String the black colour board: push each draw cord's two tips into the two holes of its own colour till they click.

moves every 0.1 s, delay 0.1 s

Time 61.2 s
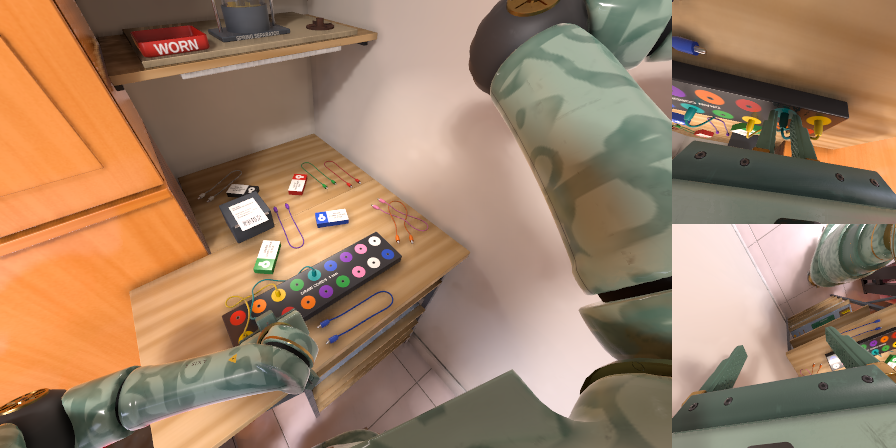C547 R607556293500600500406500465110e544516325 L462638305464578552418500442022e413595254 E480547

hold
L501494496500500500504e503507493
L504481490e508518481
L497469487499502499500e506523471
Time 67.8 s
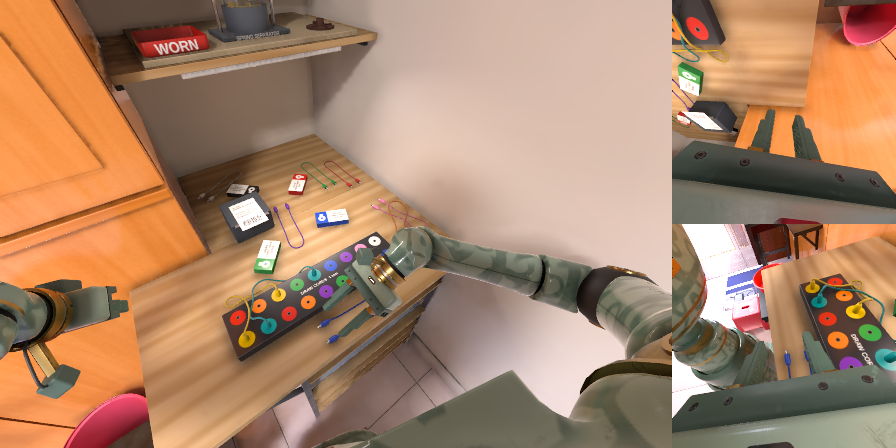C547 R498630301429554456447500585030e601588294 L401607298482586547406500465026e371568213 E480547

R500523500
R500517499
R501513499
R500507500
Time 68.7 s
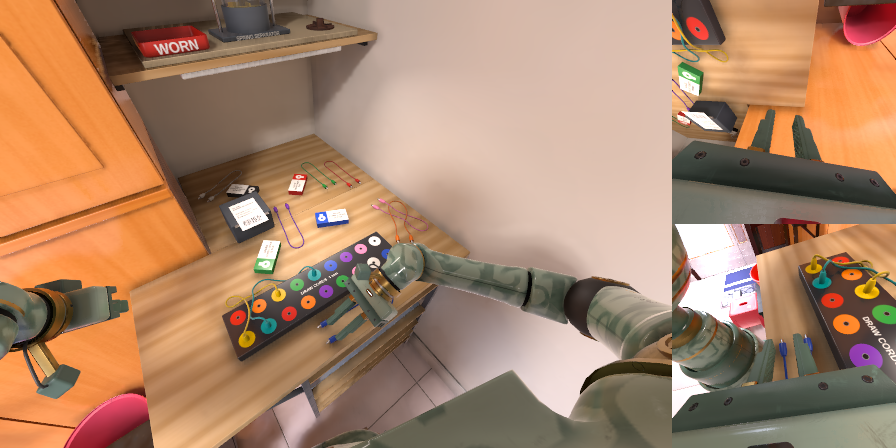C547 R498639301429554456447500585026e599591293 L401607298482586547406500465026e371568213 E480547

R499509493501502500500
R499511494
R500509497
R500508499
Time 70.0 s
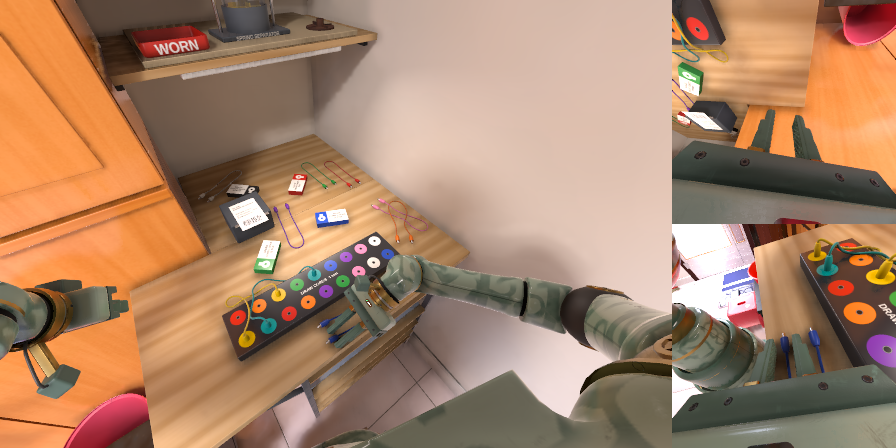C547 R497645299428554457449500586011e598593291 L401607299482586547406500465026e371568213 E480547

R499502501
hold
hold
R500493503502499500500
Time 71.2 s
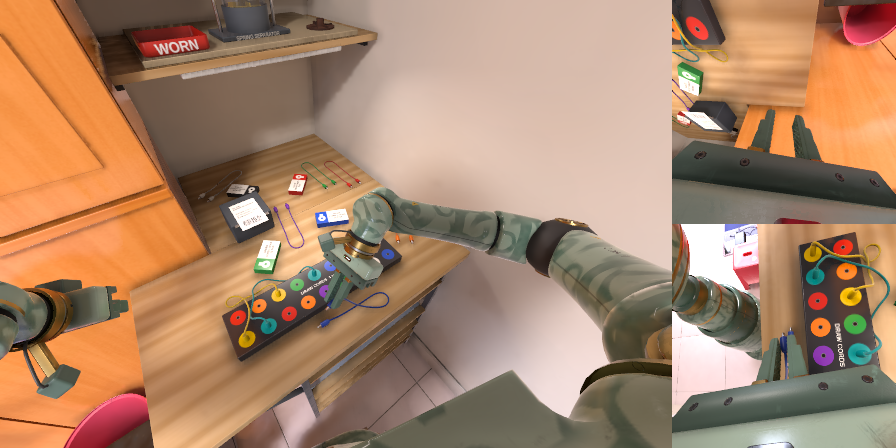C547 R496625314470586458434513574011e582576315 L401607298482586547406500465026e371568213 E480547

R498492532511506471500
R498496529511509471500
R499497528512510472500
R499499526513511474500
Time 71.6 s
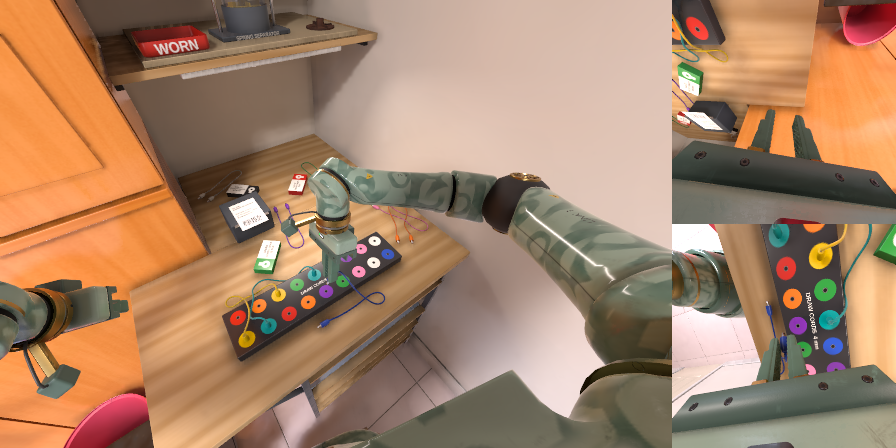C547 R495623326505596474451525584011e563564325 L401607298482586547406500465026e371568213 E480547

R499500525515513475500
R498502524516513476500
R498503523517513478500
R498505520517512481500
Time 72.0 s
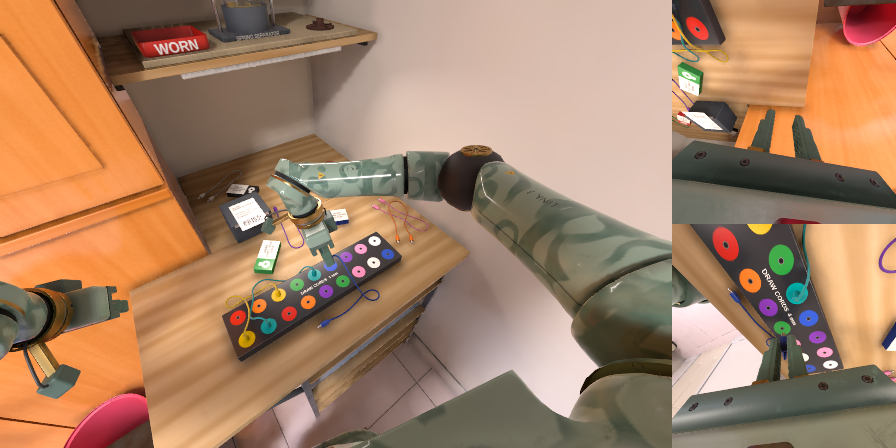C547 R495624337535593492476517596011e544556326 L401607298482586547406500465026e371568213 E480547

R499507518516511484500
R499512515513508488500e467498491
R499516512510505492500e473501491
R500517507506501496500
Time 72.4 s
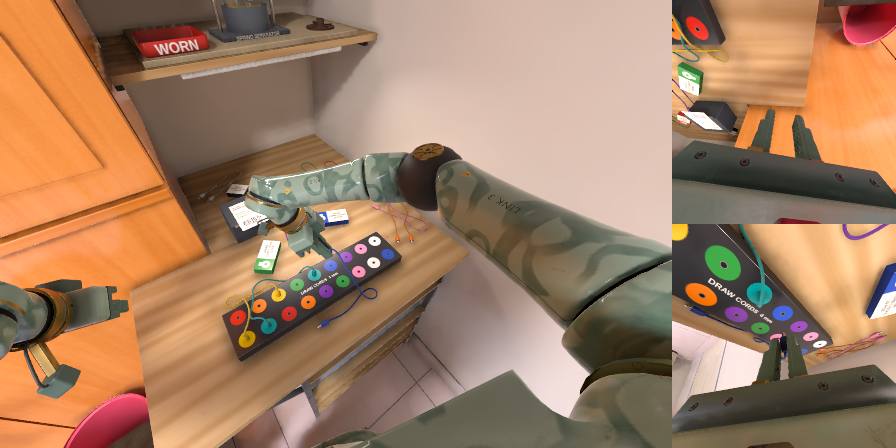C547 R494629344552585504491501600011e530555323 L401607299482586547406500465026e371568213 E480547

R500516502
R500509500
hold
R500500499
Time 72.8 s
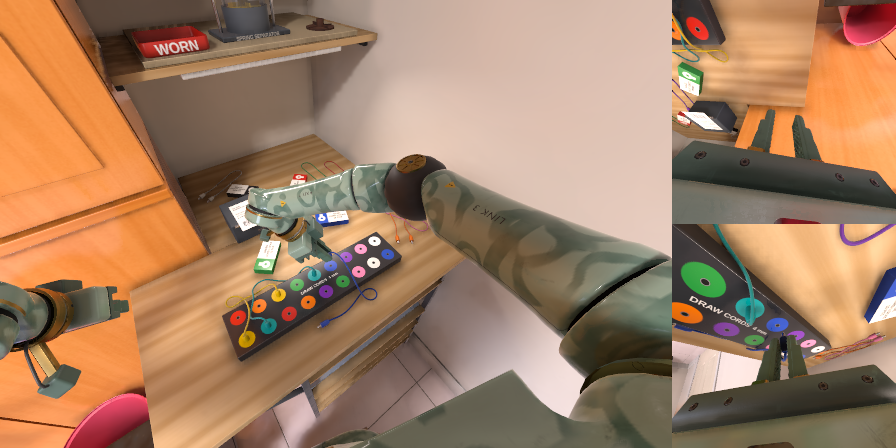C547 R494633344553584506490500600011e528558322 L401607299482586547406500465026e371568213 E480547

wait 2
R501502498498500499500
R501505497497500498500
R500507496497500498500
R500506496497500499500
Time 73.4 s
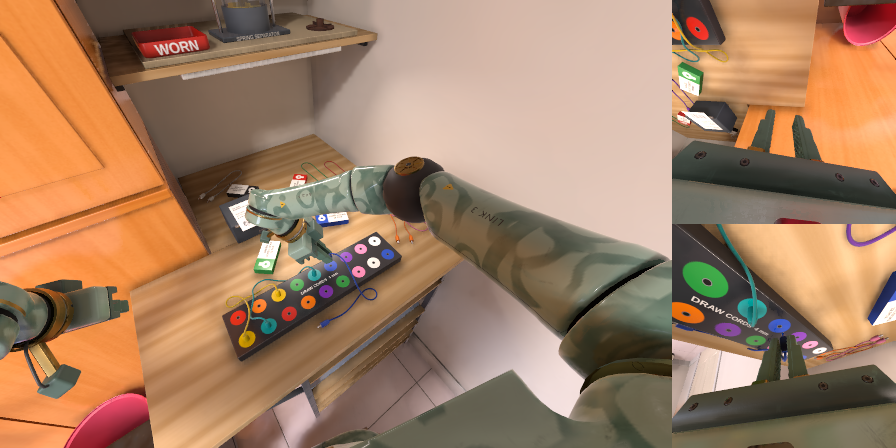C547 R494635343555584503490503599011e526559320 L401607299482586547406500465026e371568213 E480547

R501505498
R501504499
R500504499
R500504499
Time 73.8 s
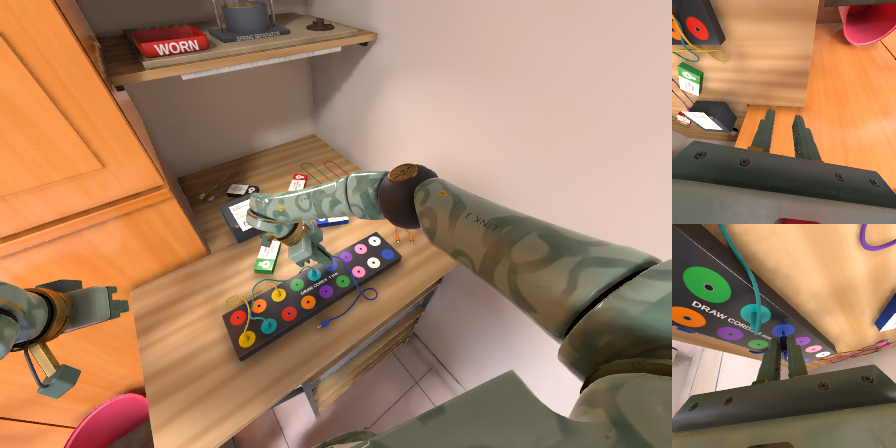C547 R494637343555583501490505599011e525561320 L401607299482586547406500465026e371568213 E480547

R500504500
R501506499
R501508499499500501500
R502509499
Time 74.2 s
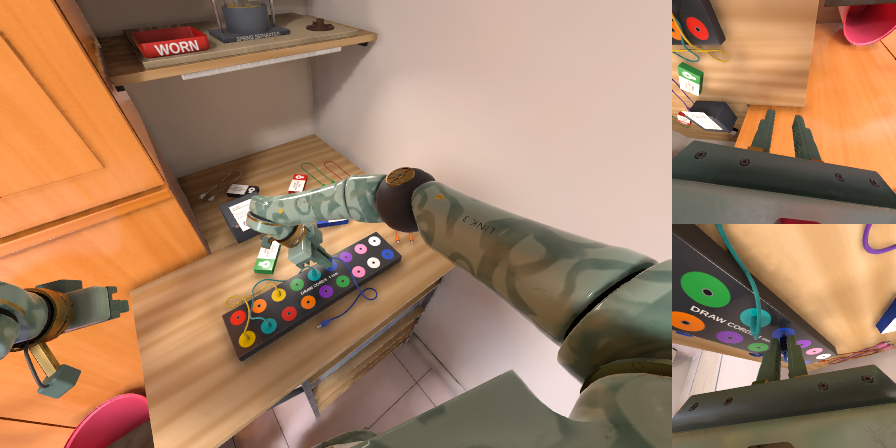C547 R494639343555583502490505599011e525562319 L401607299482586547406500465026e371568213 E480547

R502510499
R502512498
hold
hold
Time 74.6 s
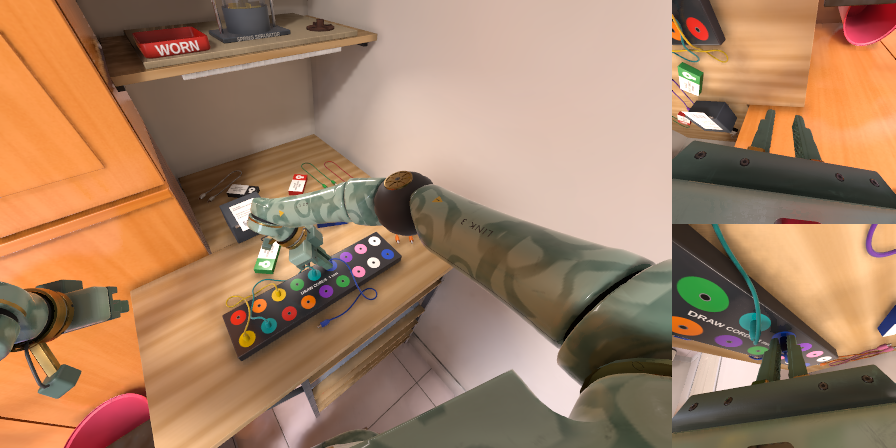C547 R494640343556583501490505599011e524563319 L401607299482586547406500465026e371568213 E480547

R501504499
R500501499499500501500
R500499499
R499498499500500500500
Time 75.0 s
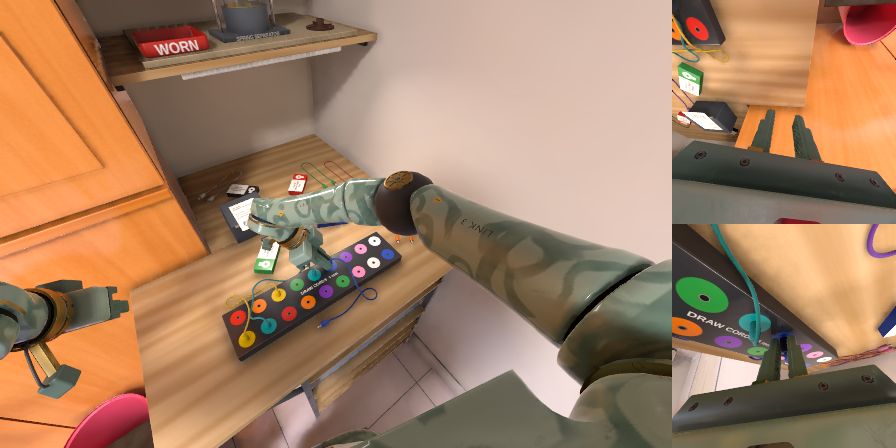C547 R494640343555583501490505599011e525562319 L401607298482586547406500465026e371568213 E480547

R499497499
hold
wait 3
R499497499500500500511
hold
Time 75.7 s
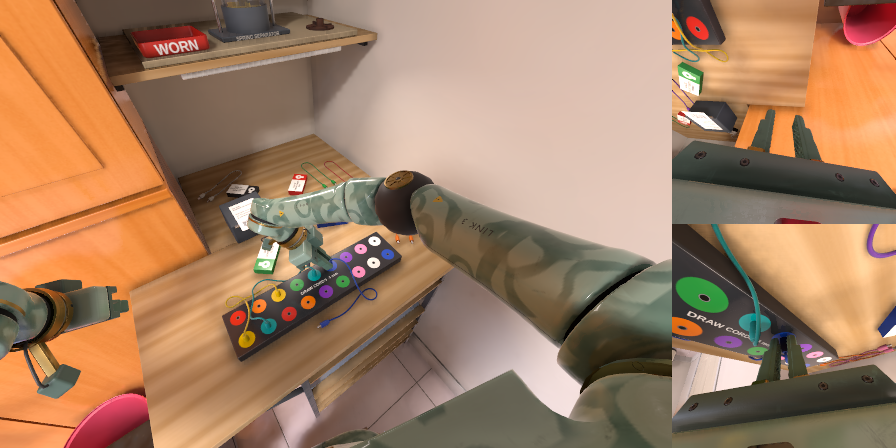C547 R494640343555583501490505599011e525562319 L401607298482586547406500465026e371568212 E480547

hold
hold
R498495500500500501504
R492486499500499504500
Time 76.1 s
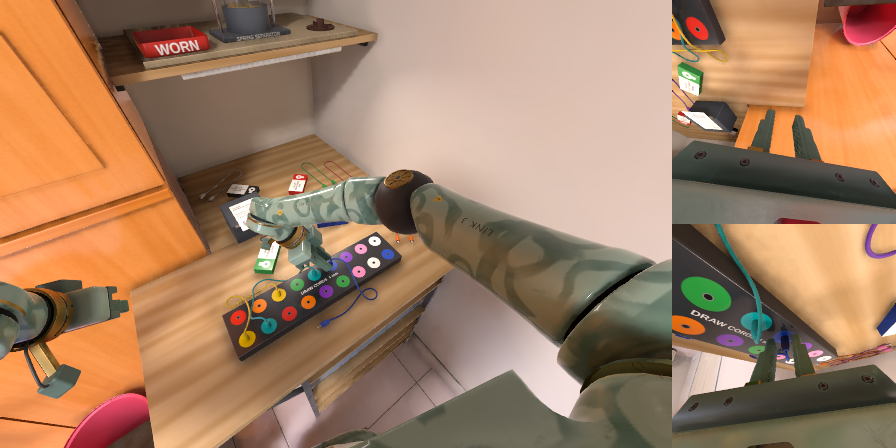C547 R494639343555583501490505599026e525562319 L401607299482586547406500465026e371568213 E480547

R490480497499498509500
R491480494498496514500
R495481489497494520500
R498480483496493525500
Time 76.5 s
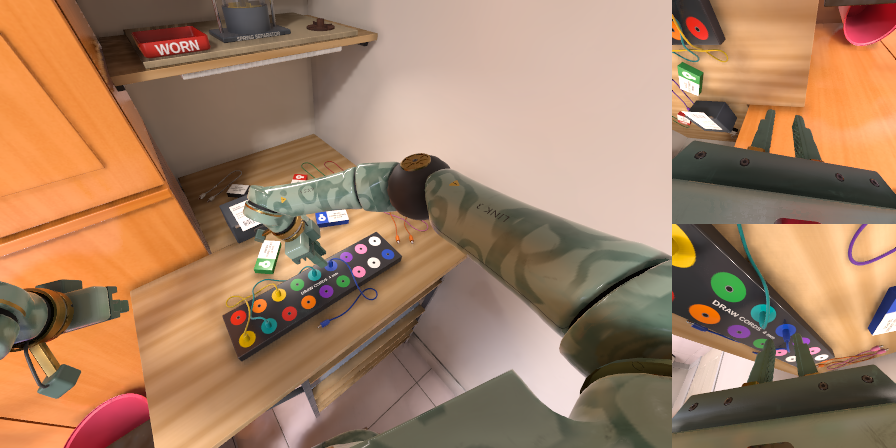C547 R490631341541591502485505599026e537556325 L401607299483586547406500465026e371568213 E480547

R501482476495492528500e566508508
R502488470494491529500e567518500
R502494468493492529500e563524492
R502497467491492529500e559527484
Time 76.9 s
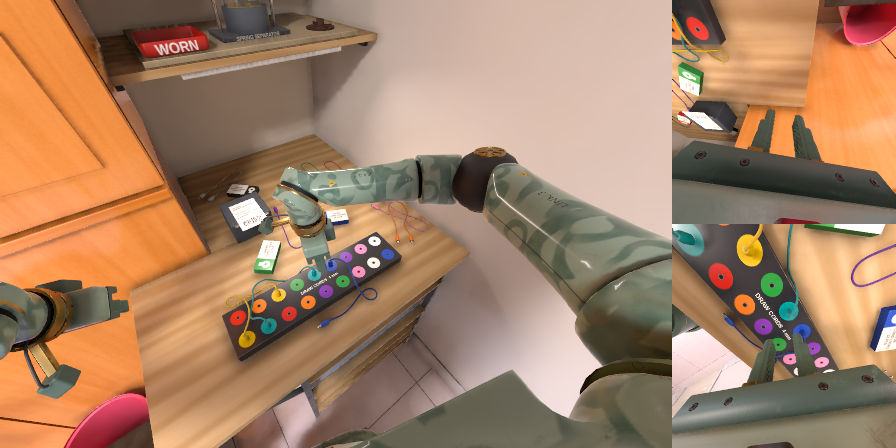C547 R490624331502600498472502596026e564562326 L401607298483586547406500465026e371568213 E480547

R503499466490491529500
R503502466490491528500
R503507467488491528500
R502512470488491527500
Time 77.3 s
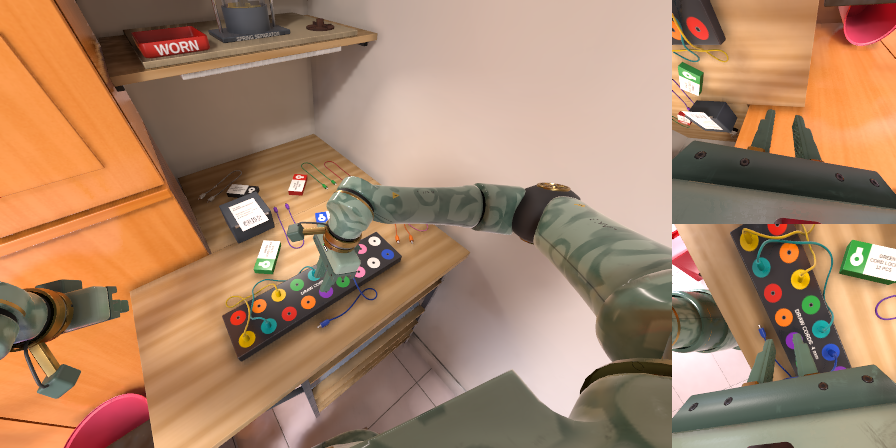C547 R491624317463591482459501591026e585573316 L401607299483586547406500465026e371568213 E480547

R502516475488492525500
R502519481489493522500
R502522489491495517500
R501524494494497511500
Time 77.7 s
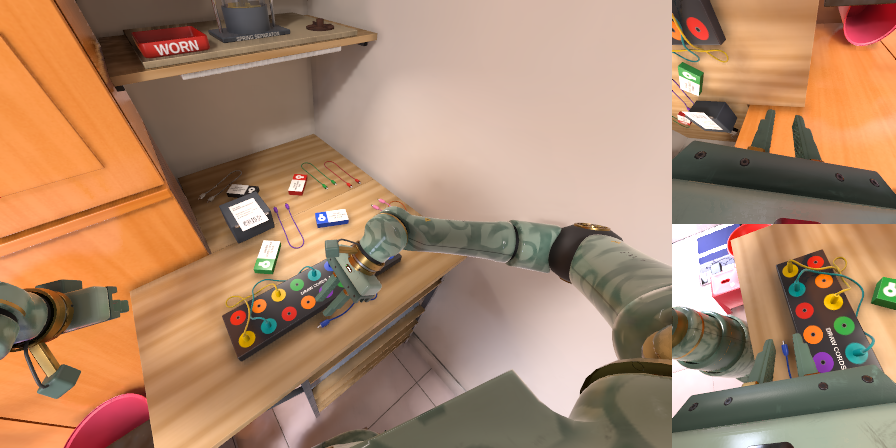C547 R492631308438570464449500586026e594581306 L401607299483586547406500465026e371568213 E480547

R500523497496498506500
R500518499
R500512500500500500500
hold
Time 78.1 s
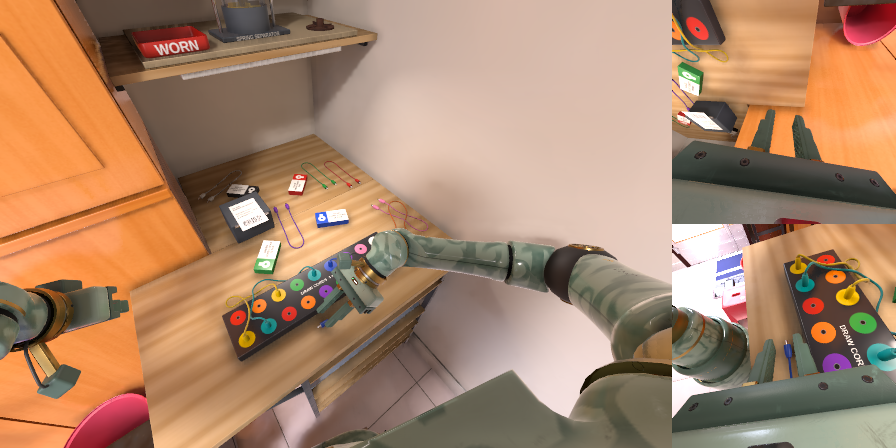C547 R492639307434562459447500585026e593585303 L401607299482586547406500465026e371568213 E480547

R500501499
hold
hold
hold
R500505500500501500500
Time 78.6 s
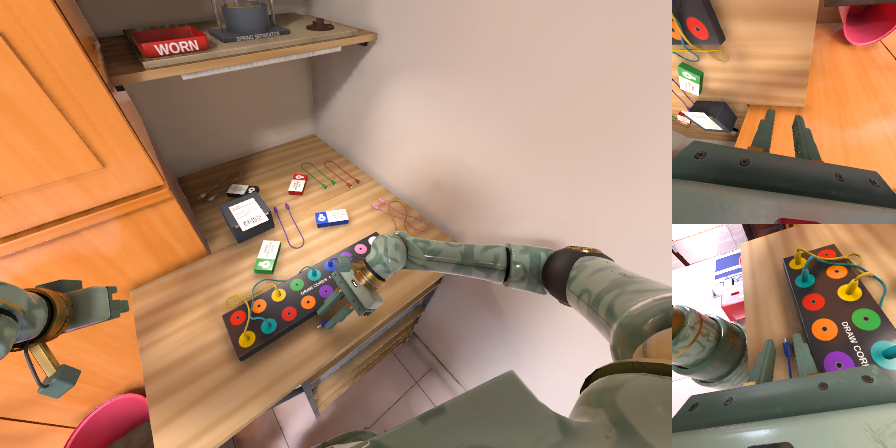C547 R492640307434563459447500585026e593586303 L401607299482586547406500465026e371568213 E480547

R500510500500502500500
R500512500
R501511500
R501509500
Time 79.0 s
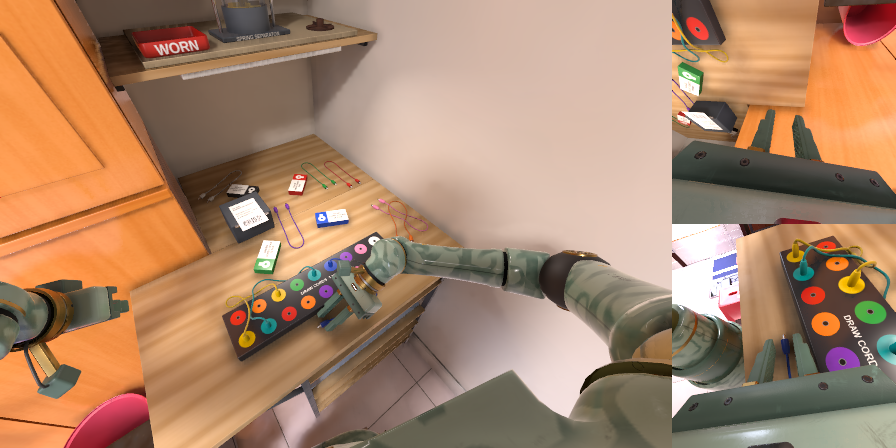C547 R492645307433563460449500586026e592587302 L401607299482586547406500465026e371568213 E480547

R500506500
R500504500501500499474
hold
hold
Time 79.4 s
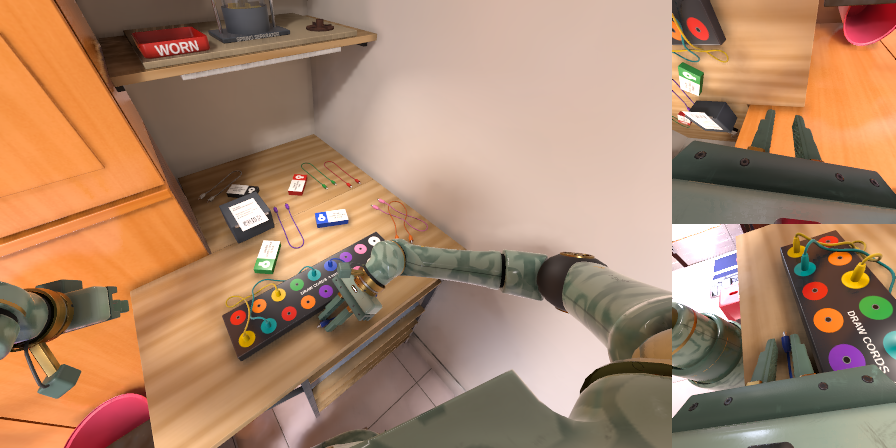C547 R492646307433563460449500586011e591588302 L401607299482586547406500465026e370568213 E480547

hold
R499504501
hold
hold
R501494502501501499500
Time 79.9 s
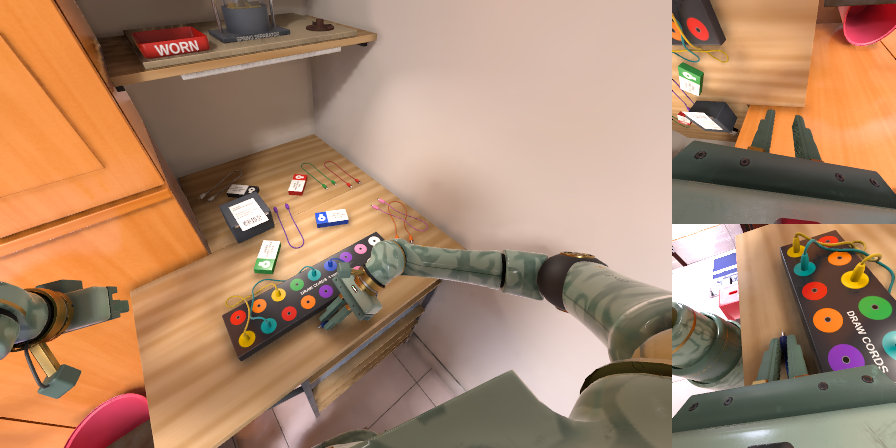C547 R492646307433563460449500586011e591588302 L401607299482586547406500465026e371568213 E480547

R503483504502502497500
R505474507505505492500
R507473508507507487500
R511472512508510482500
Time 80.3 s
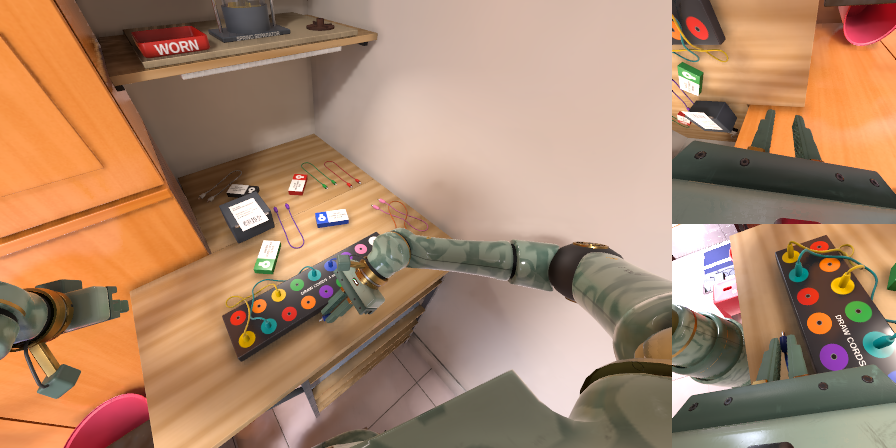C547 R494637310439572468454500589011e595581305 L401607299482586547406500465026e371568213 E480547

R515472517509512478500
R520475522510514475500
R524479526509515473500
R526485528507515472500
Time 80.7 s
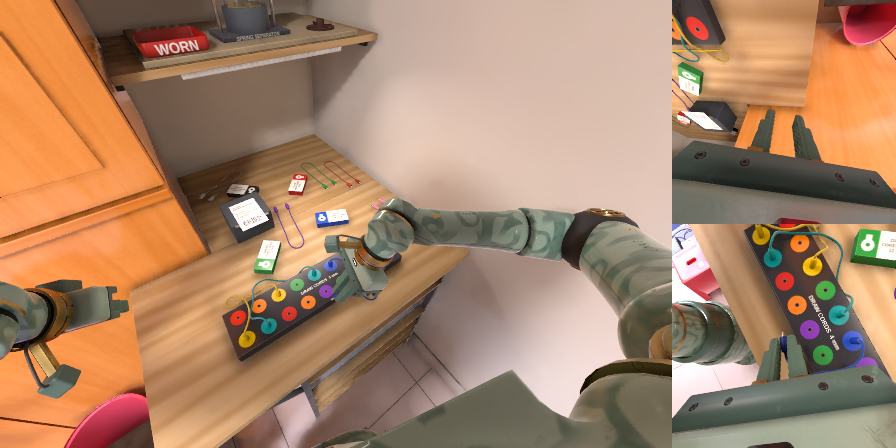C547 R502627319464593490472500596011e594570313 L401607299482586547406500465026e371568213 E480547

R527489530506515472500
R527493530505514471500
R528496531503514470500
R528499530501515471500
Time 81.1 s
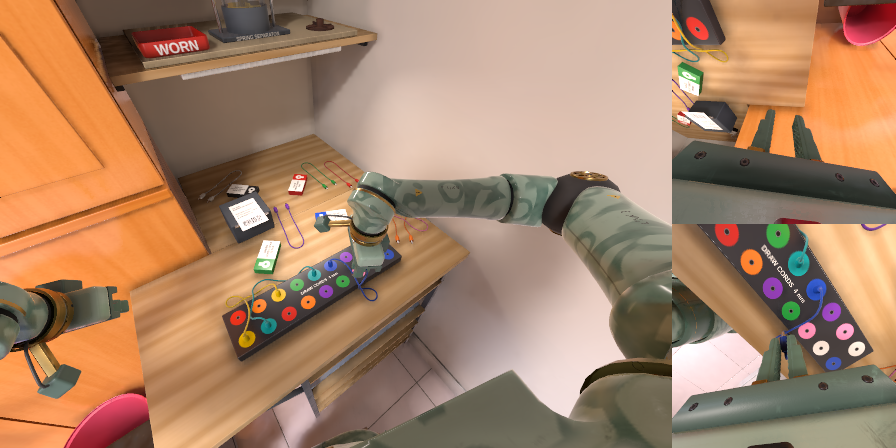C547 R513624331503600500492500600011e583561321 L401607299482586547406500465026e371568213 E480547

R529501531500515471500
R529502531498514471500
R527503529497514471500
R524505526497512475500e458488509
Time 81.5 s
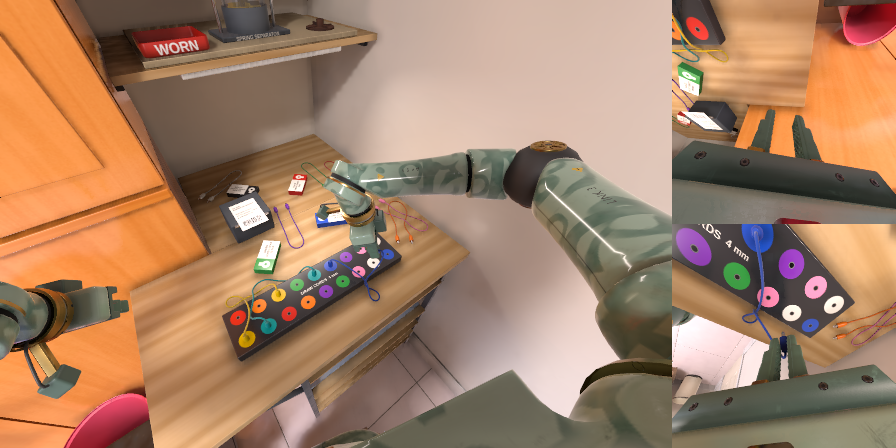C547 R525625344542591494514500599011e568554327 L401607299482586547406500465026e371568213 E480547

R521507523497510479500
R517510518497507486500
R514515514498504491500
R508517508
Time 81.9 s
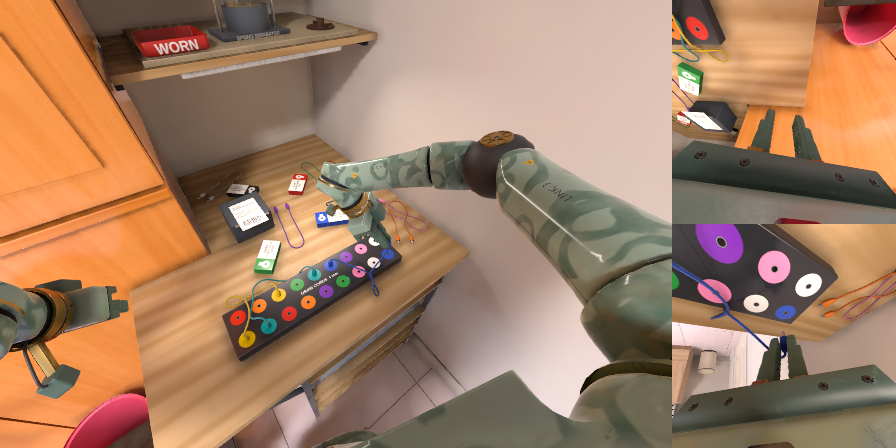C547 R532629352560578485525500597011e555554328 L401607298482586547406500465026e371568213 E480547

R503515502
R500509499500500500500
R500503499
hold
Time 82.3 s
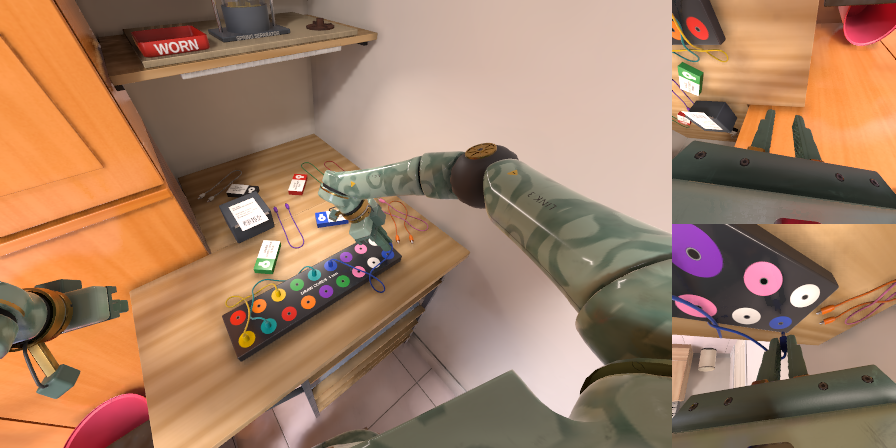C547 R533634353561578485525500597011e553557327 L401607298482586547406500465026e371568213 E480547

hold
hold
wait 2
R500505500497500500500
R500509500495500500500
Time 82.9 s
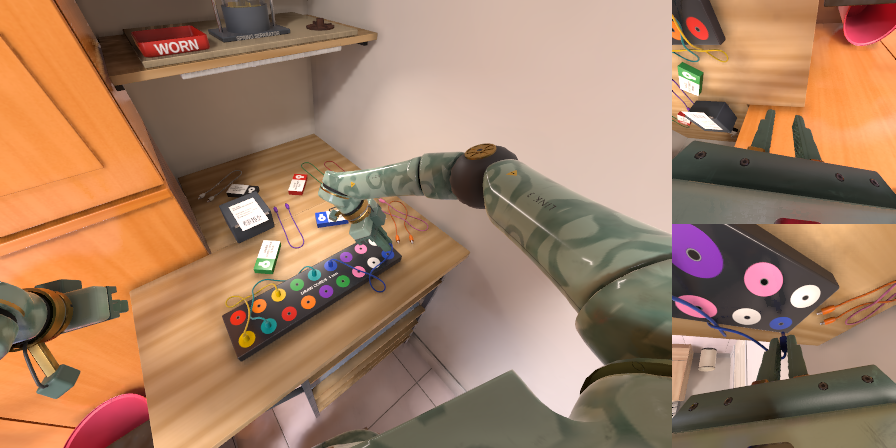C547 R533634353561578484525500597011e553558327 L401607298482586547406500465026e371568213 E480547

R500508499
R500505499
R501504499
R501503500
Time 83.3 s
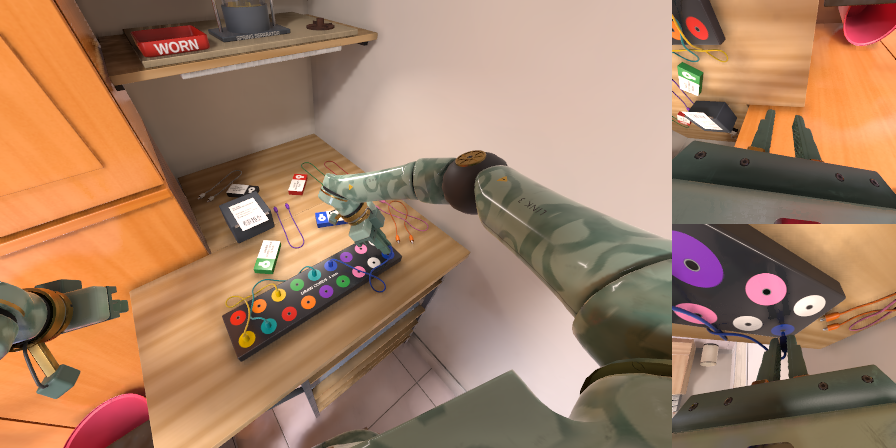C547 R533637353561577481525504597011e551560326 L401607298482586547406500465026e371568213 E480547

R500504499
R501506499
R501507499
R501508499499500501500
